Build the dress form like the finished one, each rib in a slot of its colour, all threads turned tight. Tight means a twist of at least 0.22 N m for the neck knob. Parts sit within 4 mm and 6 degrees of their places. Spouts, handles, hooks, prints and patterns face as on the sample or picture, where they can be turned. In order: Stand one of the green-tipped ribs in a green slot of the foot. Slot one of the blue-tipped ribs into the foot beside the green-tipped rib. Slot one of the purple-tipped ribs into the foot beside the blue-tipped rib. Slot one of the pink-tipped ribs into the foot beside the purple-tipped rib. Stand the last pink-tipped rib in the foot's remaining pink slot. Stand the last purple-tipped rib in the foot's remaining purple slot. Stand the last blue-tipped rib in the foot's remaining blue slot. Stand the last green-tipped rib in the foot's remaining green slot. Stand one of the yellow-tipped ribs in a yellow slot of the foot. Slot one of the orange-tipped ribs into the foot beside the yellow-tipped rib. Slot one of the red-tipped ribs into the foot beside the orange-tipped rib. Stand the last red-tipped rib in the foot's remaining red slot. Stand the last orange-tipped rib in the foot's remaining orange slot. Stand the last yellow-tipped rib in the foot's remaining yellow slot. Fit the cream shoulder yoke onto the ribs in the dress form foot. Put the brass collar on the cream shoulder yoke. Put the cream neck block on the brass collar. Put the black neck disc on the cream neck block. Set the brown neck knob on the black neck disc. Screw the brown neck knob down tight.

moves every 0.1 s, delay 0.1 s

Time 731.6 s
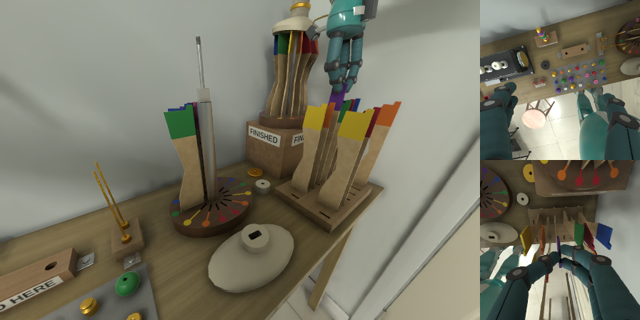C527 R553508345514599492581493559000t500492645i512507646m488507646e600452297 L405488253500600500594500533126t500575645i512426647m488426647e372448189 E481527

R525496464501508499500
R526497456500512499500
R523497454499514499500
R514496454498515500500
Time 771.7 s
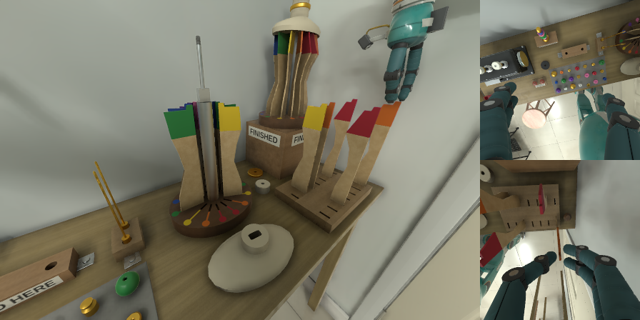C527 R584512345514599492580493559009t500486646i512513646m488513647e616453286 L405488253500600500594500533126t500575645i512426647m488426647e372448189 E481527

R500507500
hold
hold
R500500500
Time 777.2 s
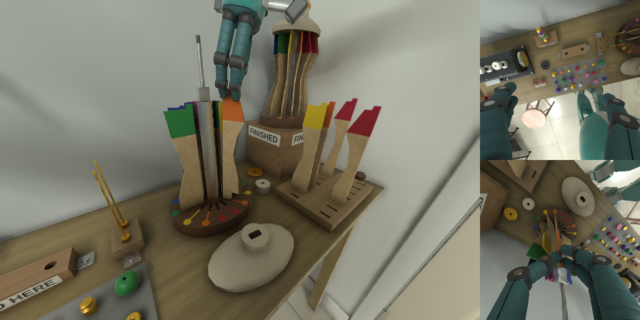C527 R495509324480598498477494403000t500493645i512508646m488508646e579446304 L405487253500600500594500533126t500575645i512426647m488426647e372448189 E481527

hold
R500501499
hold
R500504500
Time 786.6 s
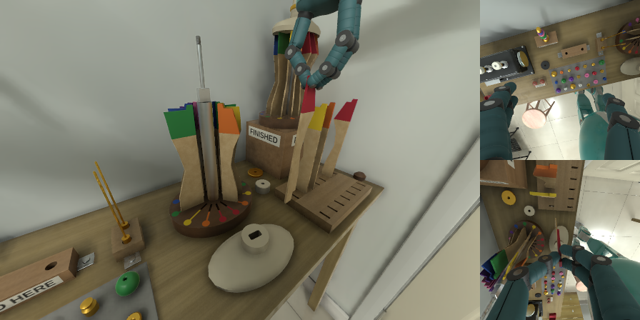C527 R526504319491598485565494424000t500492645i512508646m488507646e600449297 L405488253500600500594500533126t500575645i512426647m488426647e372448189 E481527

R480500497499528501500
R480499496500527501500
R480499496500527500500
R479500497500527501500
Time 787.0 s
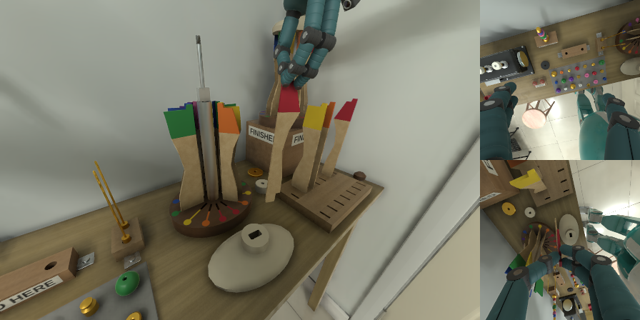C527 R518504318485598488534494406000t500492645i512508646m488507646e597447297 L405487253500600500594500533126t500575645i512426647m488426647e372448189 E481527

R478500497500527501500
R478501497500527501500
R477501498500528501500
R476501499500527500500
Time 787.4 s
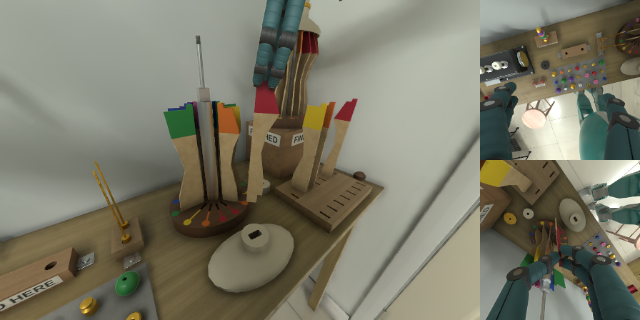C527 R507504316480598497489494401000t500492645i512508646m488507646e592445299 L405487253500600500594500533126t500575645i512426647m488426647e372448189 E481527

R476502501500527500500e479492505
R476503503500527501500e478491504
R478505505500524501500
R482507507500519500500
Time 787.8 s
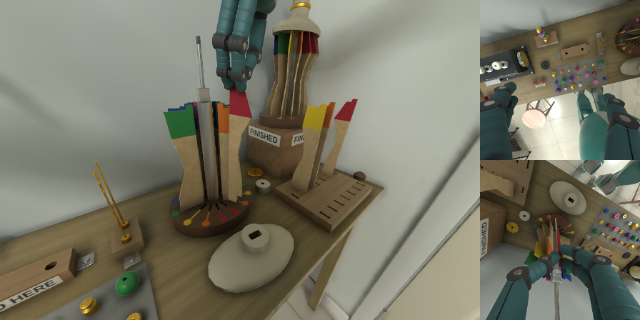C527 R497506317480598505452494413000t500492645i512508646m488507646e584442301 L405487253500600500594500533126t500575645i512426647m488426647e372448189 E481527

R487509506500512500500
R492509504500507500500
R497507502
hold
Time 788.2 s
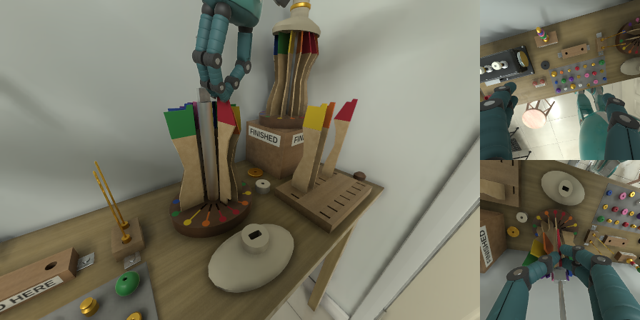C527 R492509319481598508438494422000t500492645i512508646m488507646e577442303 L405488253500600500594500533126t500575645i512426647m488426647e372448189 E481527

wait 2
R500500499
R500501499
R500504500
R500507500
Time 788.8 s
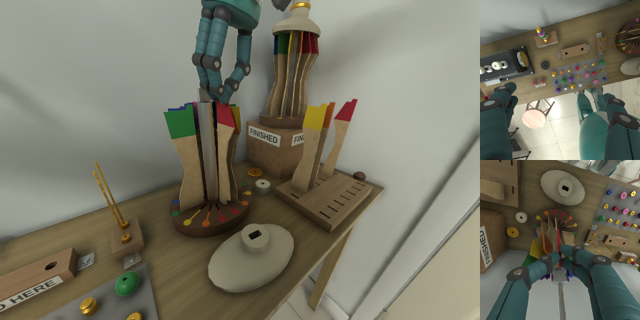C527 R492510319481598508438494422000t500492645i512508646m488507646e577443303 L405488253500600500594500533126t500575645i512426647m488426647e372448189 E481527

R500506499
hold
hold
hold
R500503501
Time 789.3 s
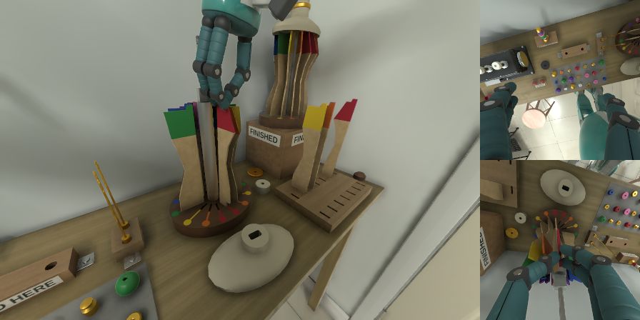C527 R492512319481598508438494422000t500492645i512508646m488507646e577444304 L405488253500600500594500533126t500575645i512426647m488426647e372448189 E481527

R500506501
R500507501
R500506500
R500504500
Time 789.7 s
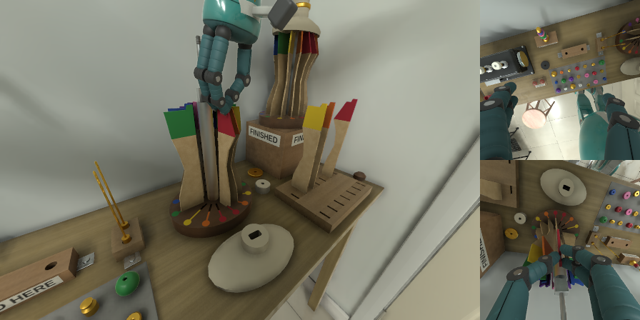C527 R492514319481598508438494422000t500492645i512508646m488507646e576445304 L405488253500600500594500533126t500575645i512426647m488426647e372448189 E481527

hold
hold
R500503500t500510496i500492497m500492497
Rt500499500i500499500m500499500
R500497500t500499500i500501500m500501500
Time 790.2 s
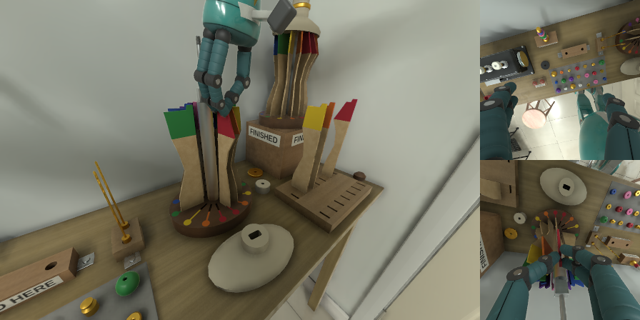C527 R492515319480598508438494422000t500492645i512508646m488507646e576445304 L405488253500600500594500533126t500575645i512426647m488426647e372448189 E481527

R501490500499499500500t500498500i500503500m500503500
R504482501499496501500t500498499i500504499m500504499
R509477503499491501500i500503500m500503500
R518480507499484500500t500497500m500503500
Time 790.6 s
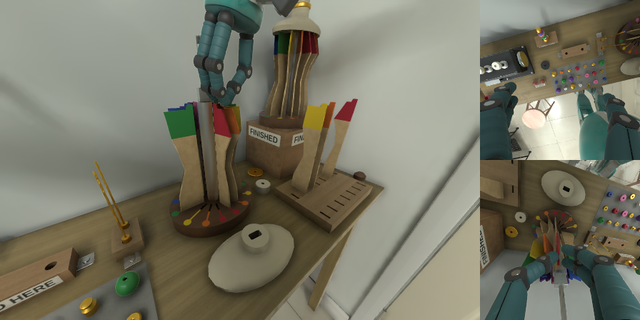C527 R493509320480598506442493419004t500489645i512511646m488510646e578444303 L405487253500600500594500533126t500575645i512426647m488426647e372448189 E481527

R524486510499477500500i500501501
R527492511499474500500
R528494511500472500500i500501500
R527496510500471500500
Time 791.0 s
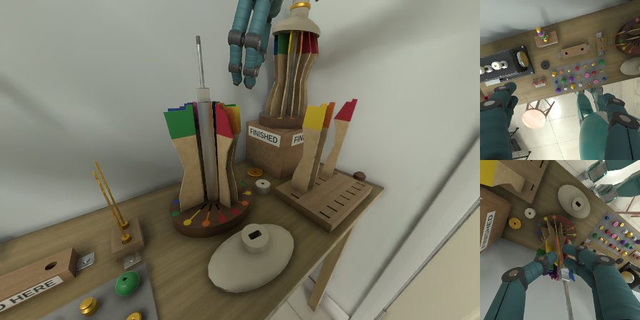C527 R503504324479598497472492404008t500487645i512513647m488512646e586445301 L405488253500600500594500533126t500575645i512426647m488426647e372448189 E481527

R526497510500471499500e511503497
R526498511501471499500t500499500
R526499511501471499500
R526499510501471499500
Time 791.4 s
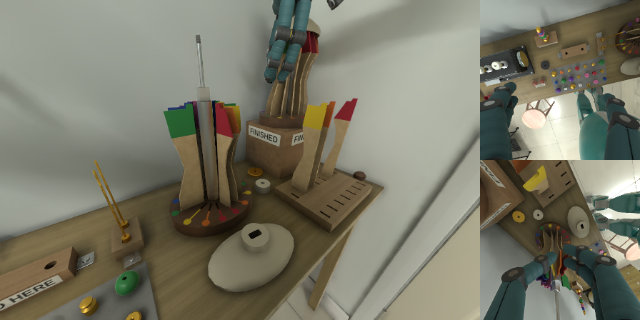C527 R515502328483598490514492401009t500486645i512513646m488513646e591447300 L405487253500600500594500533126t500575645i512426647m488426647e372448189 E481527

R526500510500472499500
R526499510501471500500
R526500510501471500500
R526500510501471499500
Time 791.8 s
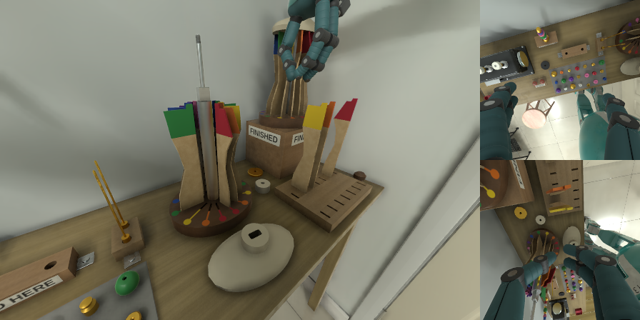C527 R526502332489598485554493416010t500486645i512513646m488513646e594449300 L405487253500600500594500533126t500575645i512426647m488426647e372448189 E481527

R526500511501471499500
R525500511501472500500
R525501511501472500500e504499497
R525501511501471500500
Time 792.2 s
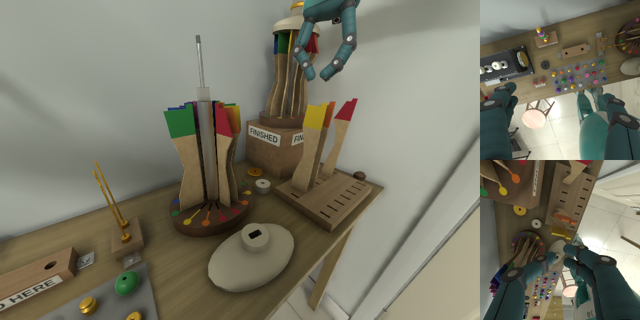C527 R538502337497598483584493446010t500486645i512513646m488513646e597451299 L405487253500600500594500533126t500575645i512426647m488426647e372448189 E481527

R525501511501471500500
R525503511501471500500
R525501512501471500500
R525501512501471500500
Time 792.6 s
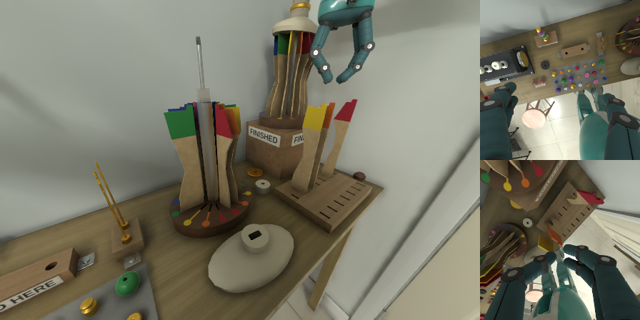C527 R547503341503599484598494480010t500486645i512513646m488513646e599452298 L405488253500600500594500533126t500575645i512426647m488426647e372448189 E481527

R523502513501471500500
R522503514501471500500
R521504515500472500500
R520505517500473500500
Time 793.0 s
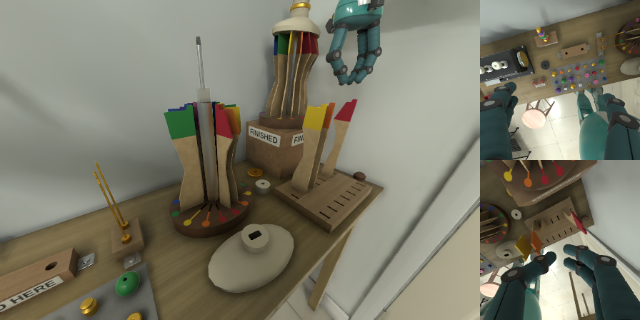C527 R559504348510599489596493528010t500486645i512513646m488513646e601453297 L405488253500600500594500533126t500575645i512426647m488426647e372448189 E481527

R517507517500475500500
R511510513500481500500
R507512508500488500500
R503509504501494500500
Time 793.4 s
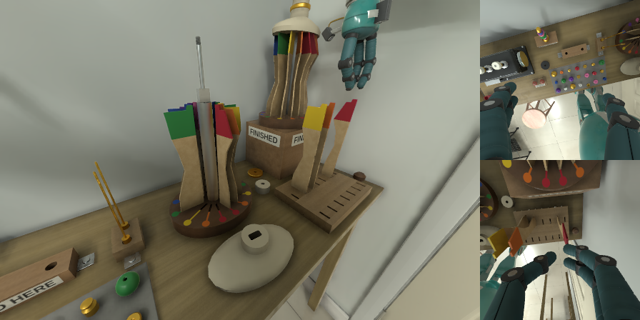C527 R565507354513599492582494557010t500486645i512513646m488513646e600455298 L405488253500600500594500533126t500575645i512426647m488426647e372448189 E481527

hold
hold
R500499500
R501500501
R505501503
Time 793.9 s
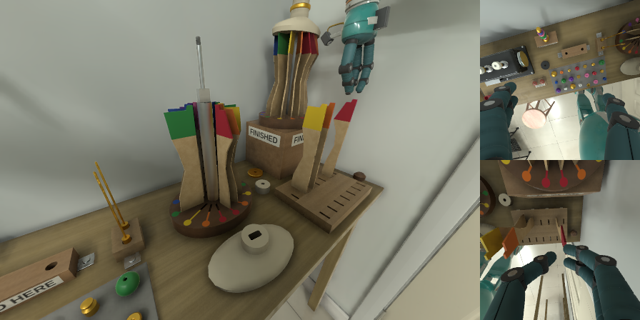C527 R566509355513599493580493560010t500486645i512513646m488513646e601456298 L405488253500600500594500533126t500575645i512426647m488426647e372448189 E481527

R509502505
R507502504
R502503502
R500506500
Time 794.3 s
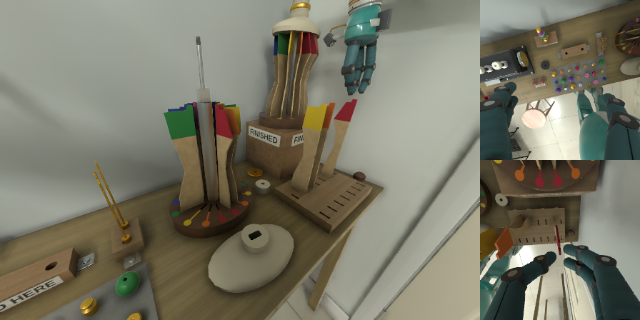C527 R568509357513599493580493560010t500486645i512513646m488513646e601456298 L405488253500600500594500533126t500575645i512426647m488426647e372448189 E481527

R500510500
R500512500
R500512500
R500510500e500500500
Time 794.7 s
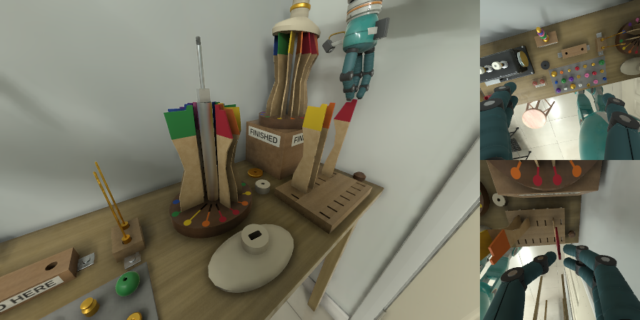C527 R568513357513599493580493560010t500486645i512513646m488513646e601458298 L405488253500600500594500533126t500575645i512426647m488426647e372448189 E481527

R500507500
R499503500
hold
hold
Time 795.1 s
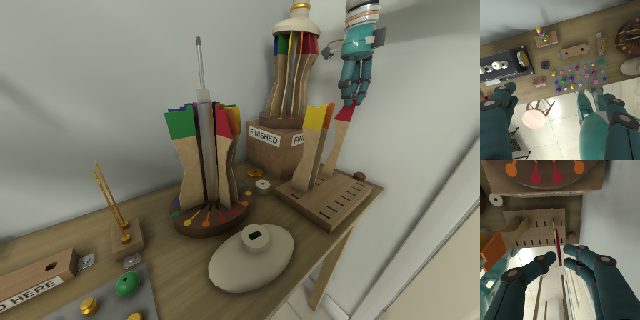C527 R568517357514599493580493560010t500486645i512513646m488513646e601458298 L405488253500600500594500533126t500575645i512426647m488426647e372448189 E481527

hold
Rt500504500i500496500m500496500
hold
Rt500504500i500495500m500496500
Rt500504500i500495500m500495500
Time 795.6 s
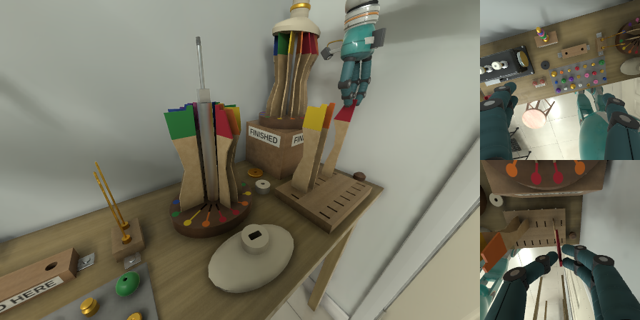C527 R568517357513599493580493560004t500489645i512510646m488510646e601458298 L405488253500600500594500533126t500575645i512426647m488426647e372448189 E481527

Rt500504500i500495500m500495500
Rt500503499i500498499m500498499
Rt500511495i500492496m500493496
Rt500518490i500487493m500487493
R498497498t500520488i500485492m500485492
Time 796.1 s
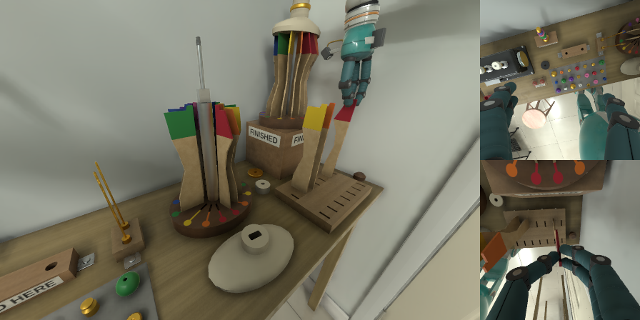C527 R568517357513599493580493560000t500491646i512508647m488508647e601458298 L405488253500600500594500533126t500575645i512426647m488426647e372448189 E481527

R493490495t500520489i500484492m500484492
R492483494t500519490
R496478497m500485493
R499483499
